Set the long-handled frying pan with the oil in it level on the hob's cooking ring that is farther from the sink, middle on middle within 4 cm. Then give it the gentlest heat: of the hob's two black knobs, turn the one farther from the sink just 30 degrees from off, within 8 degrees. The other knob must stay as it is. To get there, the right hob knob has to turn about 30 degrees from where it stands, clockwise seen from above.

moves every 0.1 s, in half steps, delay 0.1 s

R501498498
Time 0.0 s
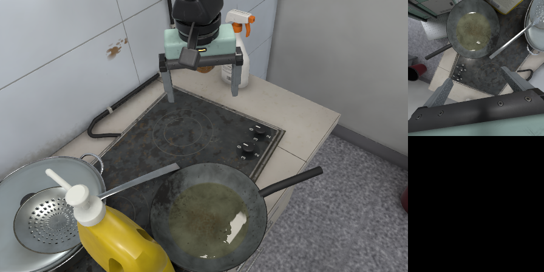C550 R495595352500600500400500491110e572526316

R502500497498502499500
R505500496496504500500
R513504491488510500500
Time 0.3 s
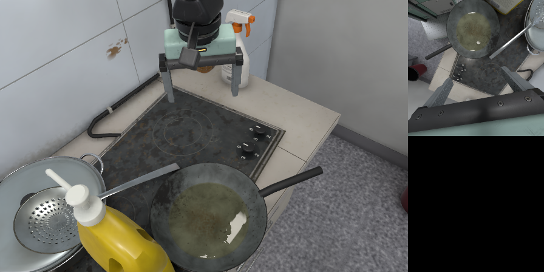C550 R496595352500600500400500491110e572526316

R519508489481516500500
R528518482474524500500
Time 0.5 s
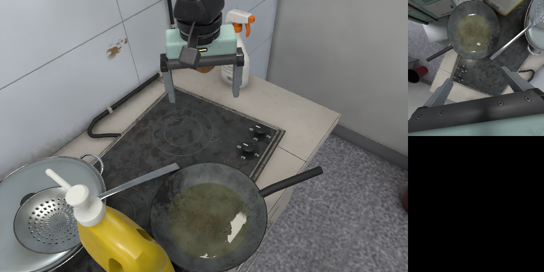C550 R496595352500600496400500494110e572526316

R533528478466532502460
R542540475459540505460
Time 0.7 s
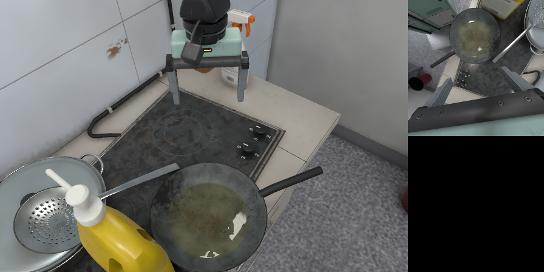C550 R499597350500599488400500501110e574526318

R549550472454546509460
R553562470455554514479
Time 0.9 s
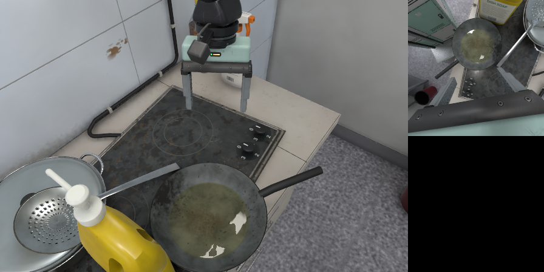C550 R503601348496597475401500515077e577524321

R557572470456560517500
R559584471461562520500
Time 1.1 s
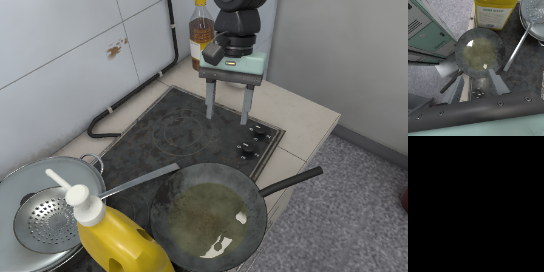C550 R508607345486591462405499532056e582522324

R561592475465564521500
R560596477473564521500
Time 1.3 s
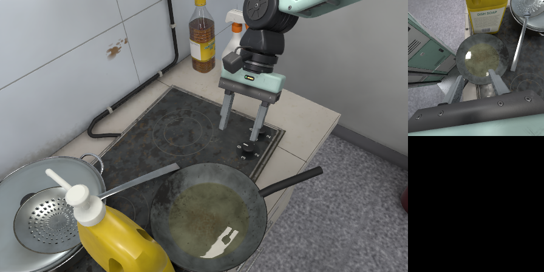C550 R513615342472584454414499551056e589520327

R558596480481562519500
R555594485489556514500
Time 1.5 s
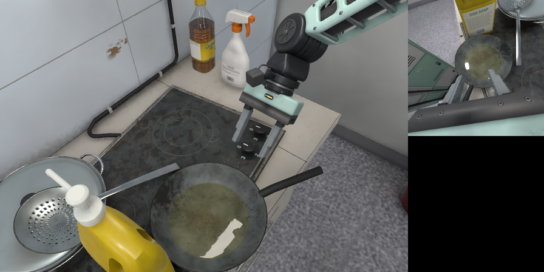C550 R519624340456577453428500569056e594520331

R551586487494550510500e539526558
R544574490496542507500
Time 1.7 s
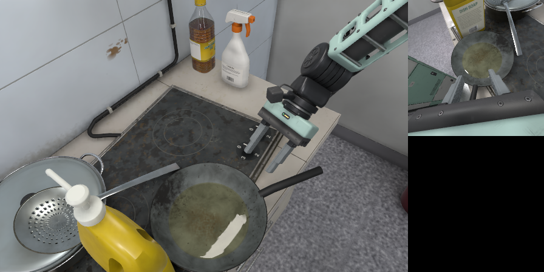C550 R525634339443572460443500582056e599521337

R536560492498534503500
R525542495500524500500
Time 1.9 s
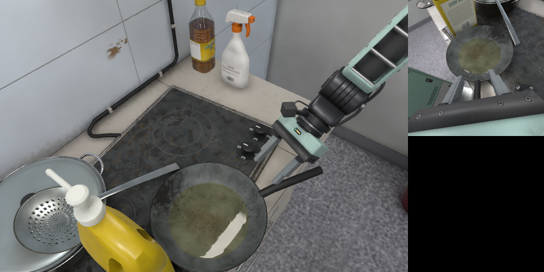C550 R529642338436570468456500590056e602525342

R515526495503516499500
R508514498503508499500
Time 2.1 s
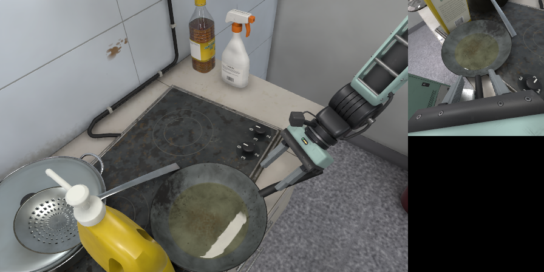C550 R532647337433569474465500593056e604527346

R503506499500504500500
hold
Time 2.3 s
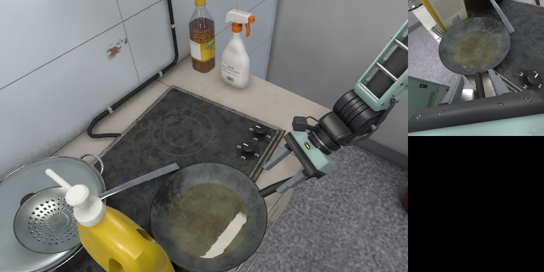C550 R533649337432570477468500595056e603528346

hold
hold
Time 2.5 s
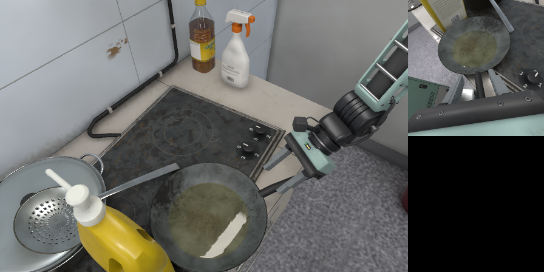C550 R533649337432570477468500595056e603528347

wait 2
R498498496
R498496496
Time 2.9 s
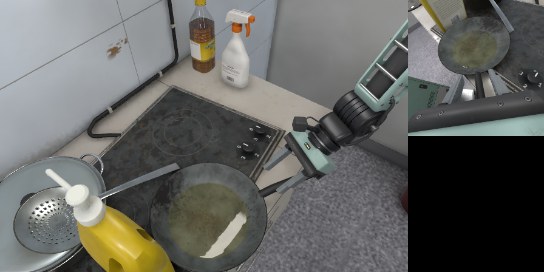C550 R533649337432570477468500595056e603528347

hold
hold
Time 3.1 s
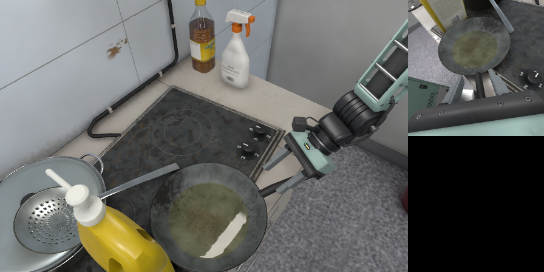C550 R533649337432570477468500595056e603528346

hold
R499510497
R499522497
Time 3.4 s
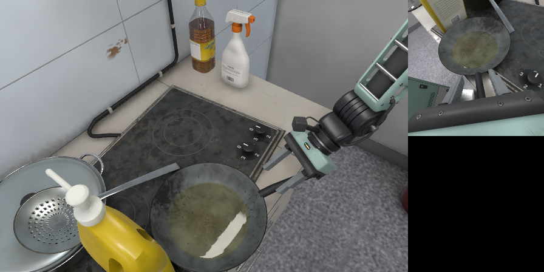C550 R533649337432570477468500595056e603528346

R499538497
R501546498500500500486
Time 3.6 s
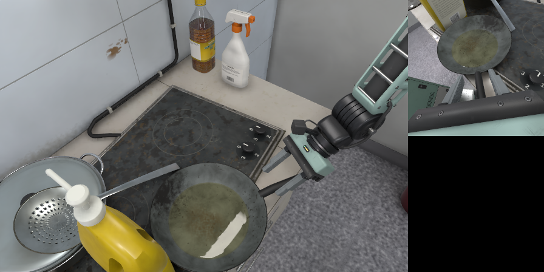C550 R533651337432570477468500595056e602529348

R499546497
R499540497
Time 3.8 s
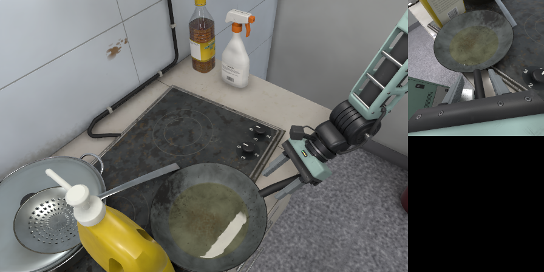C550 R533656337432570477468500595056e600533350

R501528498
R501520498
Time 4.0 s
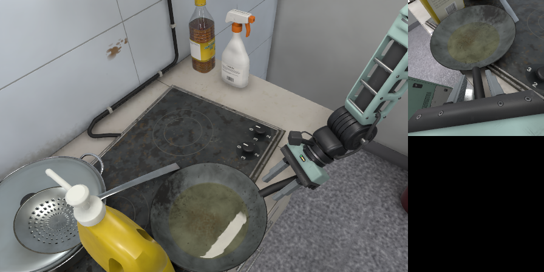C550 R533660337432570477468500595042e597537353

hold
hold
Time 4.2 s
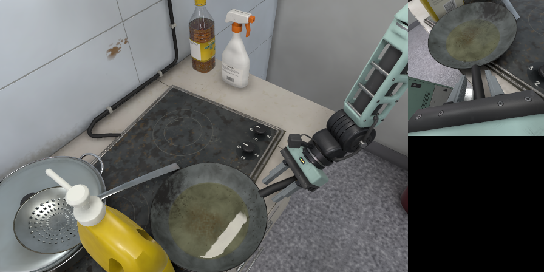C550 R533662337432570477468500595042e596539354

hold
R498498499500500500460
R498500499500500500460
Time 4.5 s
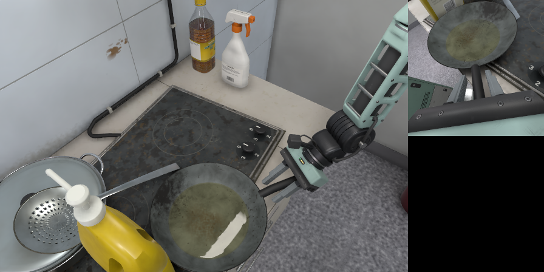C550 R533662337432570477468500595042e596539354

R499500497502500501460
R501498498
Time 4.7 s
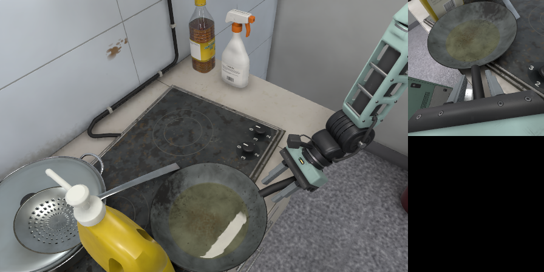C550 R533662337432570477468500595028e596539354

R501498498500498500479
hold
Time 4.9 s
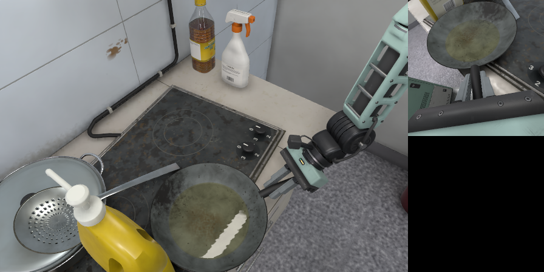C550 R533662337432570477468500595021e596539354

hold
R499498497500500500500
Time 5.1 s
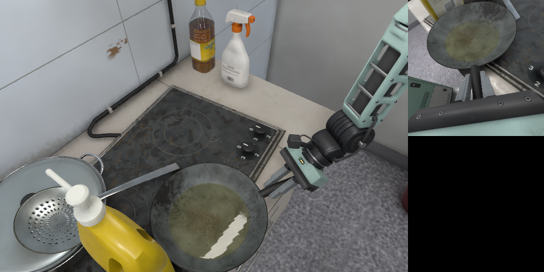C550 R533662337432569477468500595021e596539354

hold
hold
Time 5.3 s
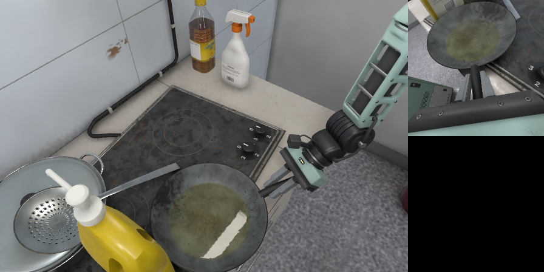C550 R533662337432569477468500595021e596539354

hold
hold
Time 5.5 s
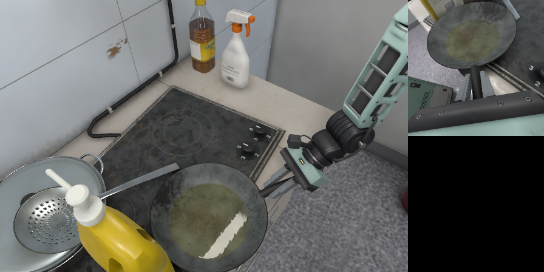C550 R533662337432569477468500595021e596539354

R499494497
R499488497
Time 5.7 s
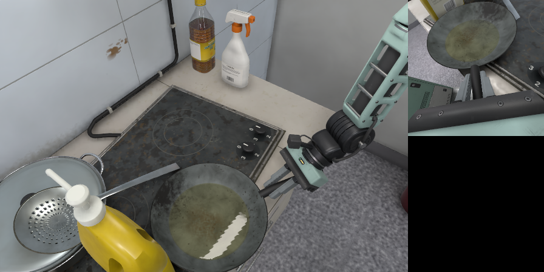C550 R533662337432569477468500595021e596539354

R499476497
R501464498
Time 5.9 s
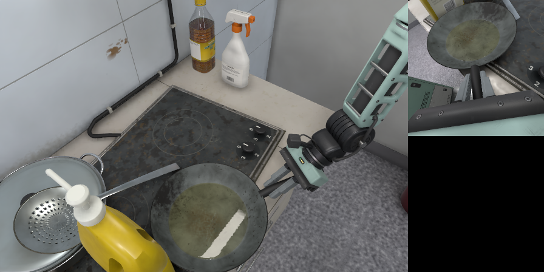C550 R533661337433570477468500595021e596539353

R501450498
R500440500498500511500
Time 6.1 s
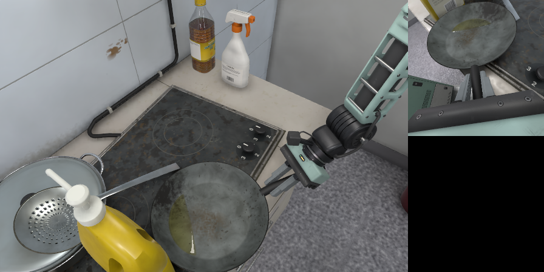C550 R533658337434572478468500595021e597536351

R498442499
R498452499
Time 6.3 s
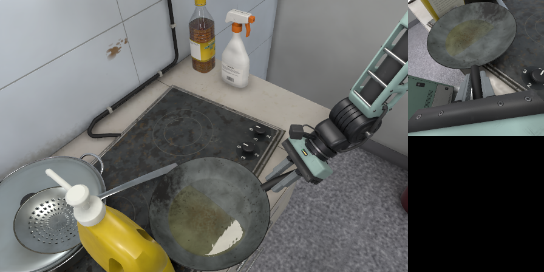C550 R533653337433571477467500595021e600531349

R498466496
R499478497
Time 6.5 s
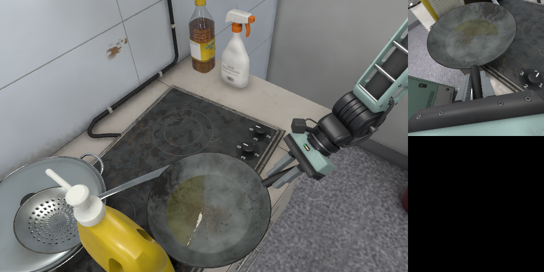C550 R533648337433571477468500595021e603527345

hold
hold
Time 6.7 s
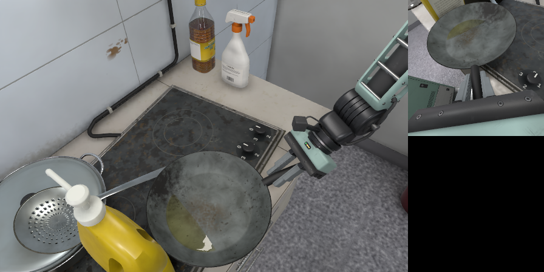C550 R533647337433571477468499595021e603527345

R498494499
R498494499497500508500
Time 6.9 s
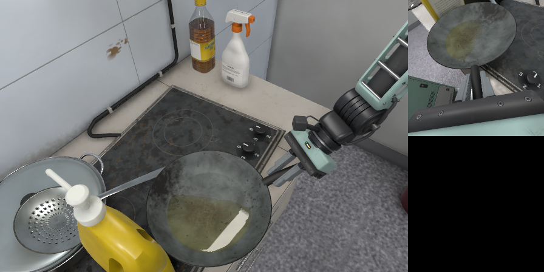C550 R533647337433571477468499595021e603526345

hold
R501494498497500508500
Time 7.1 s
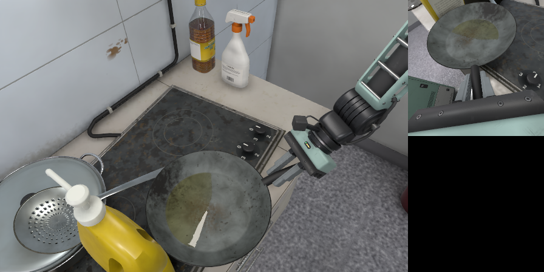C550 R533647337432570477468499595021e603527345

hold
R501494498497500508500
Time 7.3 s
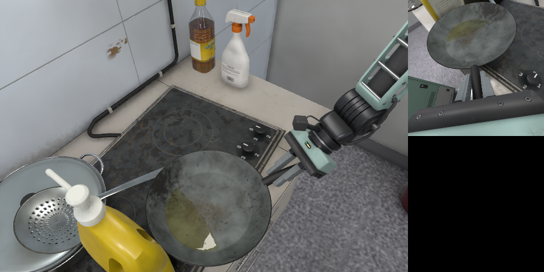C550 R533647337432570477468500595021e603527345

R498494499
hold
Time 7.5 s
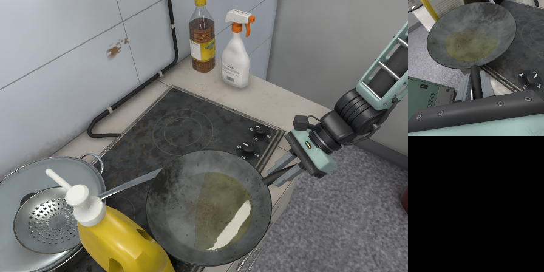C550 R533647337432569477468500595021e604527345

R497494501
R498494506
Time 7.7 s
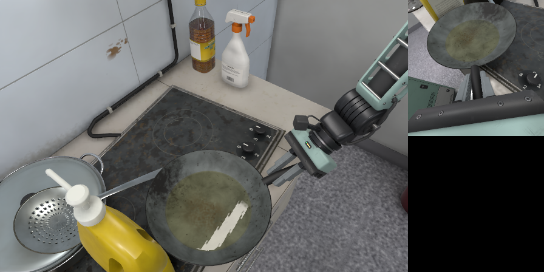C550 R533647337432569477468500595021e604527346

R495494518
R492494531
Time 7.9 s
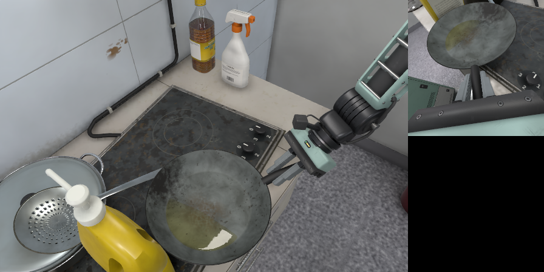C550 R533647338432569477468500595021e604527346

R486494544
R483494556
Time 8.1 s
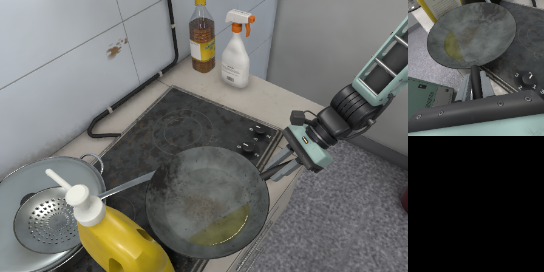C550 R532647341432569477467500595021e604528347

R482494569
R478494579
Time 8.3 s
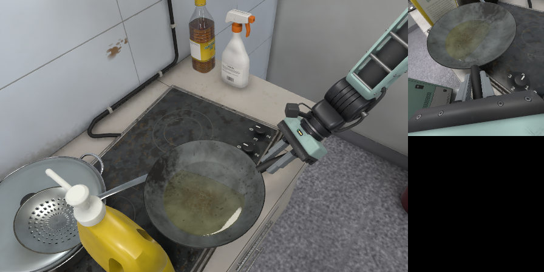C550 R530648347432569476467500594021e605529348

R477494588
R473494594497504508500
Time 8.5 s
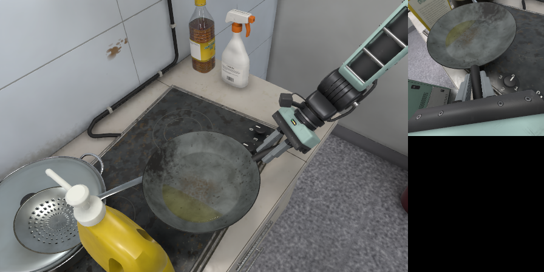C550 R528648355432569476467500594021e604531350

R473494599
R472494600
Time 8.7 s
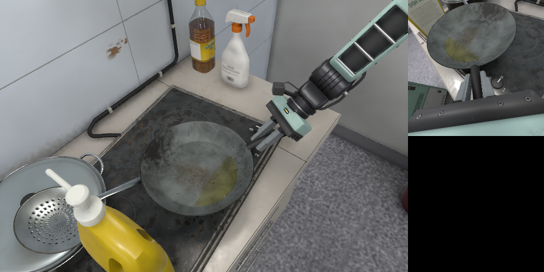C550 R526648365431569477468500595021e603534352

R472494600
R473494602
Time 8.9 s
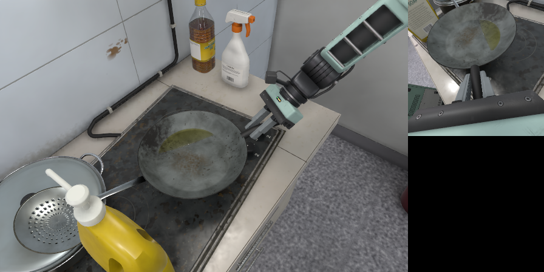C550 R523648375431569476468501595021e600537354

R473494599
R474496593
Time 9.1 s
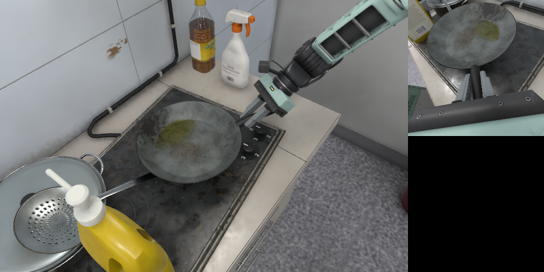C550 R521648385431569476468501595021e598541356

R477502585
R478512576500500507500
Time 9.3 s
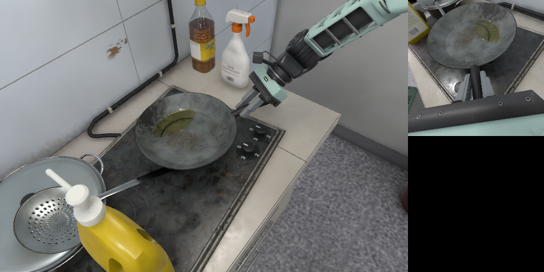C550 R518648394431569476468501595021e596546359

R482522565
R486530552
